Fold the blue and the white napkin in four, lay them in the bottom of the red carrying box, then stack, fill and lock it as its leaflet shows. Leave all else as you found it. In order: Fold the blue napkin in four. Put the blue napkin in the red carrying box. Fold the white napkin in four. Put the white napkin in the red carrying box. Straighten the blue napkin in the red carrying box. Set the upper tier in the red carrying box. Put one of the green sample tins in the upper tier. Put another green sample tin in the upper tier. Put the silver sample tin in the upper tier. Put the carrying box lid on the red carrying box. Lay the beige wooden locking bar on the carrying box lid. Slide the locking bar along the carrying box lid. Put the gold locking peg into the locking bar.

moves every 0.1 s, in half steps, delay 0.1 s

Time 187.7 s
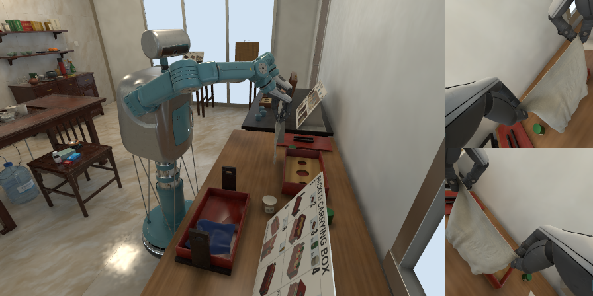C528 R558589477500600500600500494000t513540624i521546624m505549626e470537444 L572589528500600500411500545000t516460624i517449625m504455624e520563601

R473578508e494516481 L474580507
R473578508e499514488 L473580508
R468578510e498514487 L468578510499500502500
R460576513 L459576510
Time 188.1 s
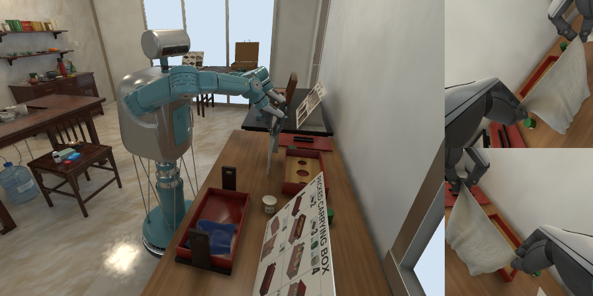C528 R552605479500600500600500495000t513540624i521546624m505549626e469540440 L566605530500600500411500545000t516460624i517449625m504455624e519573607

R447572515 L448572513
R440564516 L439564518
R437562517 L436562519e488528536
R437566517 L439566518
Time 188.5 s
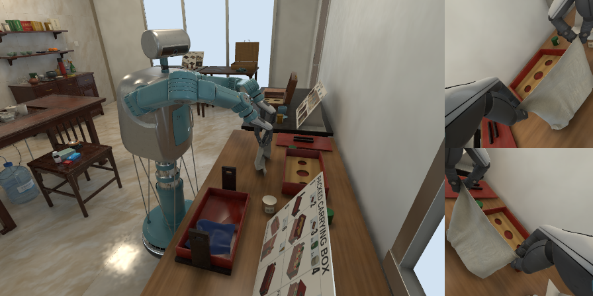C528 R541620482500600500600500495000t513540624i521546624m505549626e468544436 L555620533500600500411500545000t516460624i517449625m504455624e517581614

R440568516e502526488 L442568515
R442568517 L442568515
R442568517 L442568517
R440568516 L442566517
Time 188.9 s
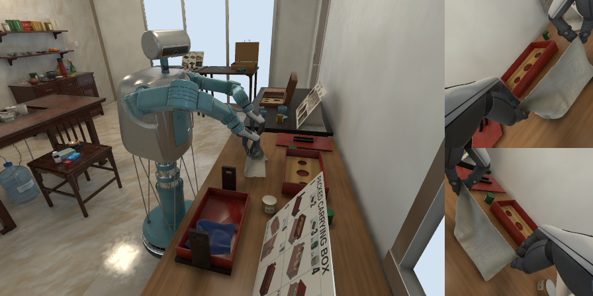C528 R528634486500600500600500495000t513540624i521546624m505549626e468550433 L542634536500600500411500545000t516460624i517449625m504455624e514589620

R441566514 L440566516
R440564516e499564488 L440564516
R439562518e498566490 L440562516
R440558516 L438558515
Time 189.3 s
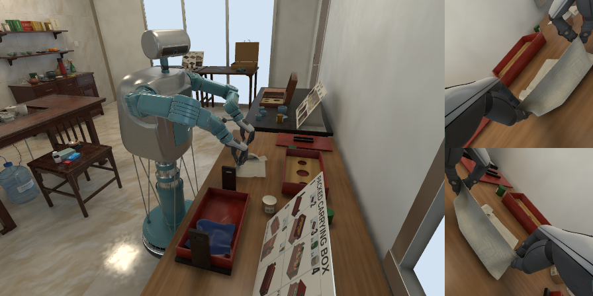C528 R516648489500600500600500495000t513540624i521546624m505549626e468561431 L530648540500600500411500545000t516460624i517449625m504455624e509597625

R441554514 L440556516
R442550515 L444552516e481526510
R450544514e496552500 L452544514
R460536511e488552496 L461534509
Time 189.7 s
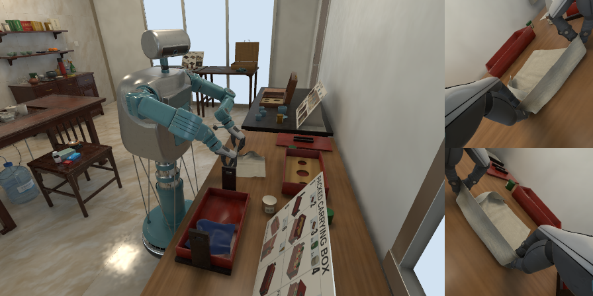C528 R503659492500600500600500495000t513540624i521546624m505549626e468573431 L517659543500600500411500545000t516460624i517449625m504455624e504603627

R479520505e490534497 L477520506
Re496512498
R499502502
hold
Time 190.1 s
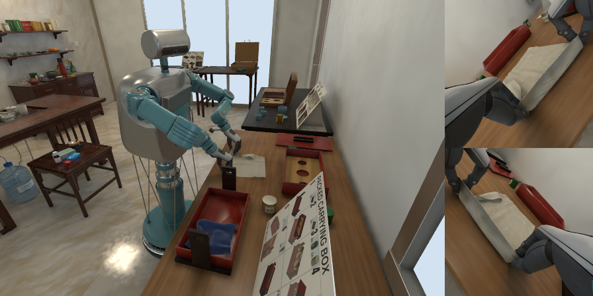C528 R500662493500600500600500494000t513540624i521546624m505549626e466580430 L513663544500600500411500545000t516460624i517449625m504455624e502606628

hold
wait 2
L503502499
hold
hold
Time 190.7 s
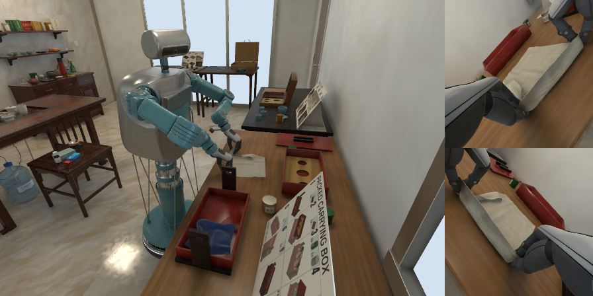C528 R500663494500600500600500495000t513540624i521546624m505549626e467580430 L513663544500600500411500545000t516460624i517449625m504455624e503606628

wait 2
Rt504518493i499491496m500495497 Lt501482493i503514494m501502498
Rt503505497i500505501m499505499 Lt500495497i504503498m500492500
Rt503490500i500516502m499516500 Lt499510499i502487500m500481501
Rt503485500i500523501m500514500 Lt497516500i499484500m500478501
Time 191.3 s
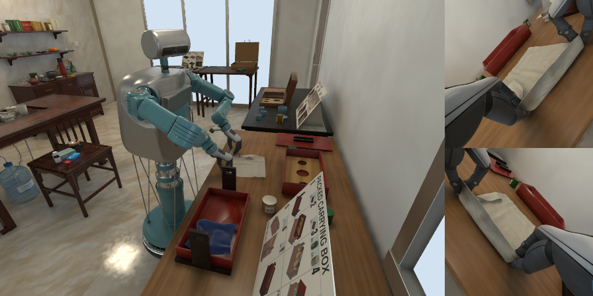C528 R500663494500600500600500495000t512540624i521547624m504550625e467580430 L514663544500600500411500545000t518460624i522449626m504453624e503606628

Rt503483501i500521499m500513500 Lt498517501i499483500m500484501
Rt500491500i500511499m500508500 Lt499509501i500491500
Rt500497500i500503500
hold
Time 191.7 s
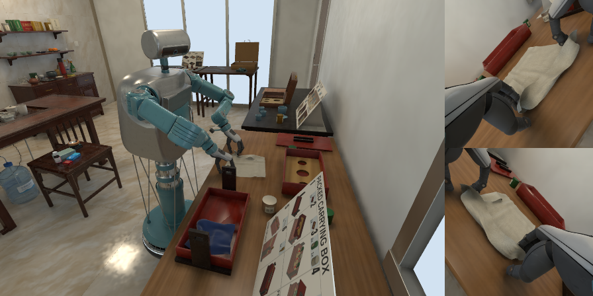C528 R500663494500600500600500495029t515524624i521570625m504567625e467581430 L514663544500600500411500545029t515476624i521431625m504432625e503606628

hold
R500502500
R498504499
R496504500 L496502503
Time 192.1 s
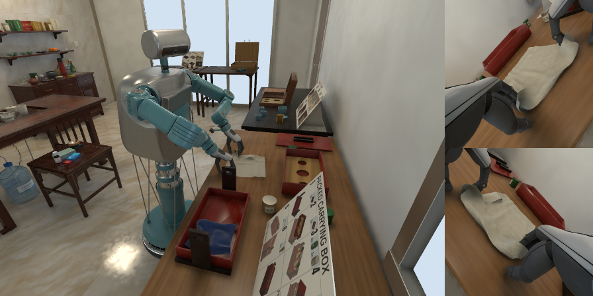C528 R500663494500600500600500495030t515524624i521570625m504569625e467581430 L514663544500600500411500545030t515476625i521431625m504431625e503606628

R494504499 L494504503
R493504501 L494504503
R493504501 L495504502
R493504501 L494504503
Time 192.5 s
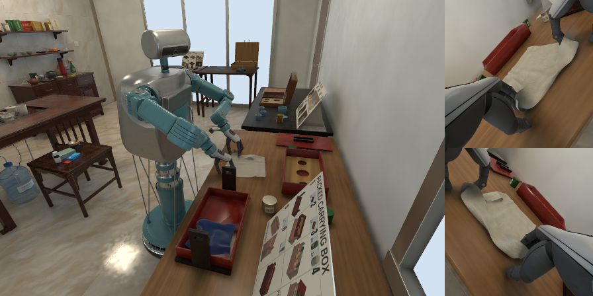C528 R499663494500600500600500495030t515524624i521569625m504569625e466581430 L513663544500600500411500545031t515476625i521431625m504431625e502606628

R491504500 L494504503
R491502500 L494504503
R491504500 L494504503
R494504499m501500501 L493504505t501501500
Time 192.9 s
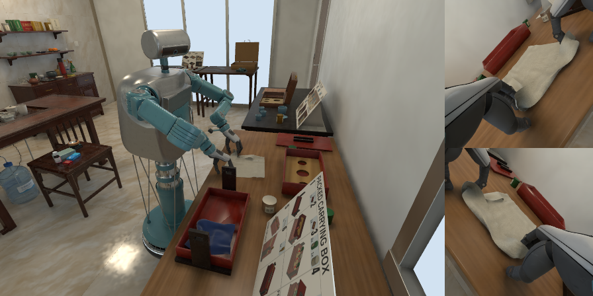C528 R497663494501600500600500495030t515524624i521569625m504569625e466582430 L512664545500600500411500545029t515475624i521430625m504431625e502607629

R494504499
L496504503t501502500
Li500501500
Lt500502500
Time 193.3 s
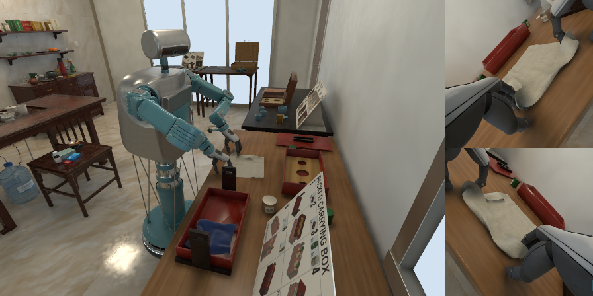C528 R496663494501600500600499495030t515524624i521569625m505569625e466582430 L511664545500600500411500545029t515475624i521430625m504431625e501607629

Lt500502500m501500500
R497504501m499501500
R496498503 L496498500
R495490506 L492492498i500502500
R490488511 L486488497t500499501m499500500
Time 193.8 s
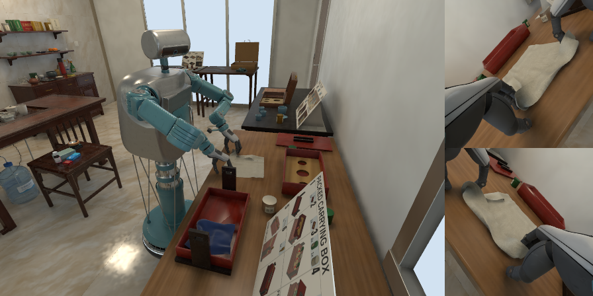C528 R496663494500600500600500495031t515524624i521569625m504570625e466582430 L510663545500600500411500545031t515477624i521431625m505431625e501607629

R485492512 L481492497t500499500i500500499
R482496513m500499500 L479496498i500499500
R483498511 L479498498
R481500510 L479500501
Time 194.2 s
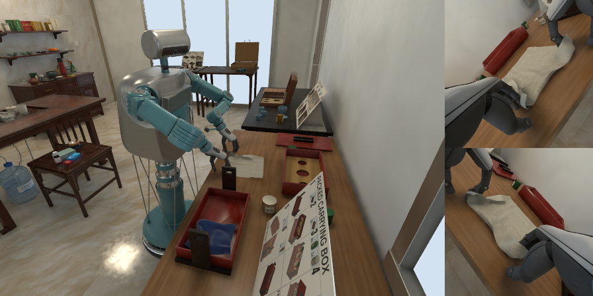C528 R493661496500600500600500495031t515524624i521569625m504570625e466583431 L506662545500600500411500545030t515476624i521431625m504431625e501608628

R479500509e505504507 L478500502
R480500508 L478500504
R480502508 L478502504
R478504507 L478504504
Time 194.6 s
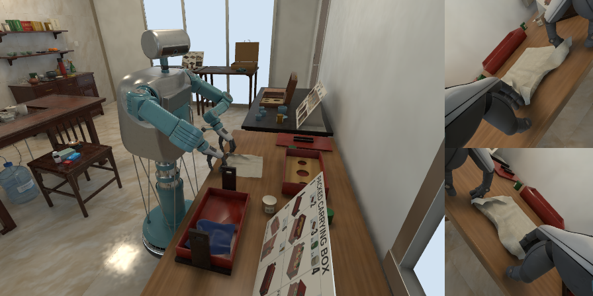C528 R489661498500600500600500495030t515524624i521569625m504569625e467584432 L502662545500600500411500545030t515476624i521430626m504431625e500610628

R478502507 L479504505
R481502506 L481504506
R481504506 L482502504
L489502503e502500496
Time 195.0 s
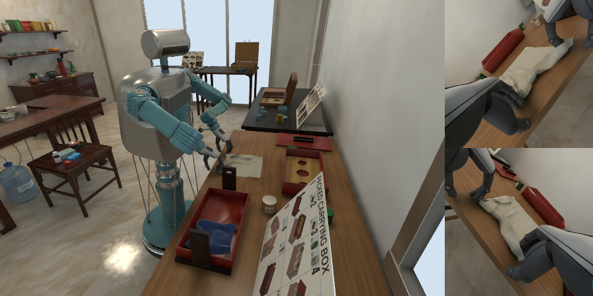C528 R484662500500600500600500495030t515524624i521569625m504569625e467587433 L497663546500600500411500545030t515476624i521431625m504431625e498612628

hold
hold
R500500500
hold
R505502503500508500500t500505500i500495500m500495500
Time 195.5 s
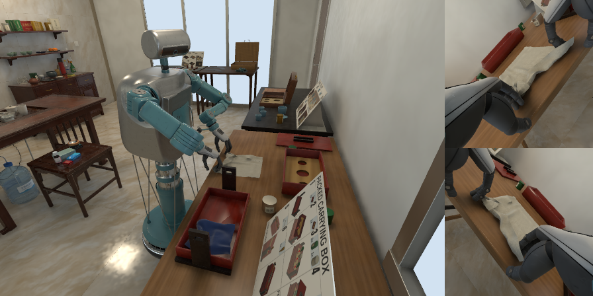C528 R483662500500600500600500495030t515524624i521569625m504569625e467588433 L496663547500600500411500545030t515476624i521431625m504431625e499612628

R515504506500522500500e515512524
R520506508500532500500t500505500i500495500m500495500
R521504511500532500500t500504500i500495500m500495500 L500500500
R516504508500524500500t500504500i500495500m500495500
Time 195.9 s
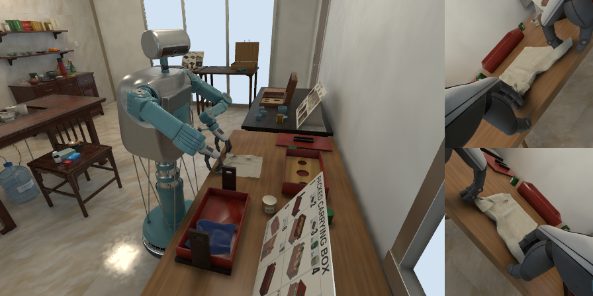C528 R486663501500600500598500481021t515528624i521565625m504564625e469591437 L496663547500600500411500545030t515476624i521431625m504431625e499612628

Rt500504500i500495500m500495500
Rt500504500i500495500m500495500
Rt500504500i500494500m500495500
Rt499504500i500494500m500495500
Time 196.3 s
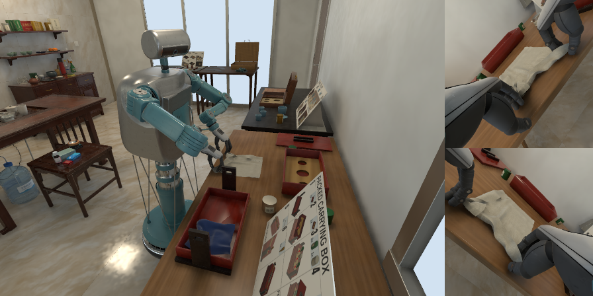C528 R488663502500600500596500471010t516533624i521559626m504558625e470593440 L496663547500600500411500545030t515476624i521431625m504431625e499612628

Rt499505500i500494500m500495500
R500500500t500505500i500494499m500495500
Rt500505500i500493499m500494500
Rt500506500m500495500
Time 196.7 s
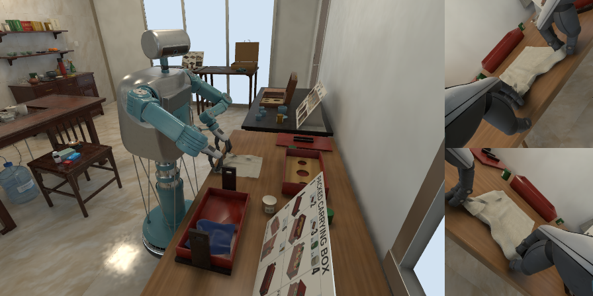C528 R488663502500600500596500471000t515538625i521552626m504552626e470593440 L496663547500600500411500545030t515476624i521431625m504431625e499612628

Rt500507499
Rt501507498m501498499
Rt502515495i499491496m501495497
Rt503522492i498486494m501492496
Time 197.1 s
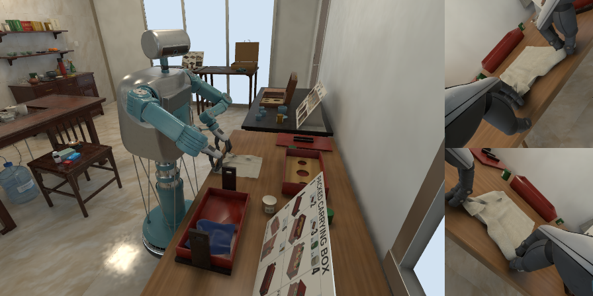C528 R488663502500600500596500471000t514538626i522550625m504549626e470593440 L496663547500600500411500545030t515476624i521431625m504431625e499612628

Rt503524490i498486493
Rm500493496
Rt503524490
Ri500487494
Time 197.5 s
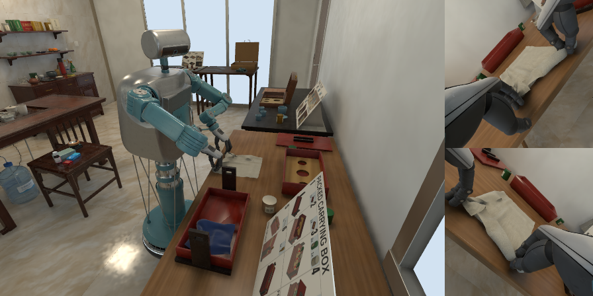C528 R488663502500600500596500471000t513539625i519547624m504547625e470593440 L496663547500600500411500545030t515476624i521431625m504431625e499612628

hold
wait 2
R501500498
hold
hold
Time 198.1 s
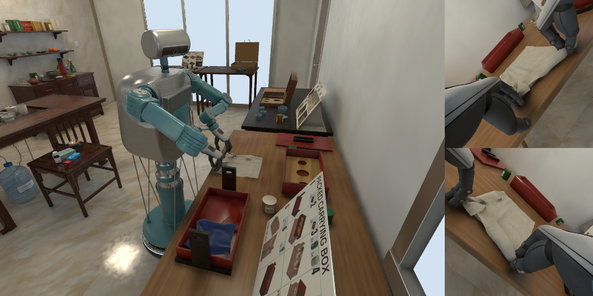C528 R488663502500600500596500471000t513539625i520547624m503546625e470593440 L496663547500600500411500545030t515476624i521431625m504431625e499612628

hold
R511480501 L512480506t500506500i500494500m500494500
R522458500 L526460516
R530442502e513456498 L540444523496500503500
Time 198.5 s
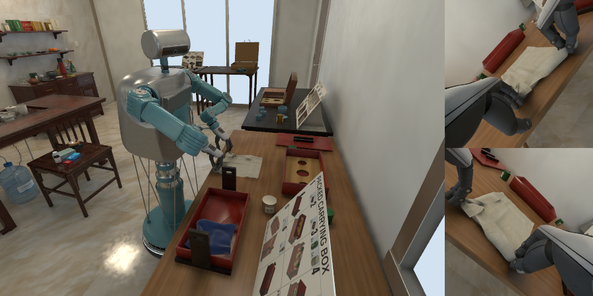C528 R489661502500600500596500471000t513539625i520547624m503546625e470592440 L498660547500600500411500545036t515479624i521427626m504428625e499611628

R532438503500502500500e514452498 L548440529491498504500
R537432503e513452498 L561442539479496509500
R539428502499502502500e510452498 L573446545469494516500
R542424502499504502500e509450500 L580446546461492518500
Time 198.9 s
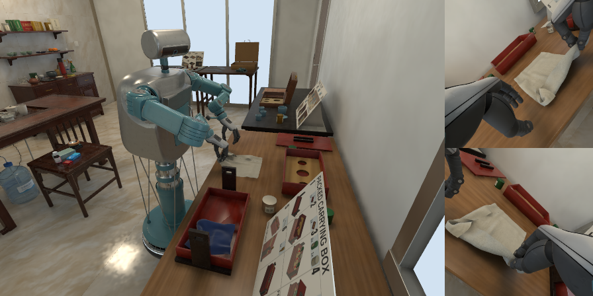C528 R497647502500600500595500470000t513539625i520547624m503546625e473583439 L509648554495599490410500544042t515482624i521425626m504425625e499599640

R545422501500506500500e508450502 L583450541457492518500
R545422501500506500500e507450504 L584458526454490519500
R546422502500506500500e506450505 L584468508452490518500
R544420503 L581478488452490518500
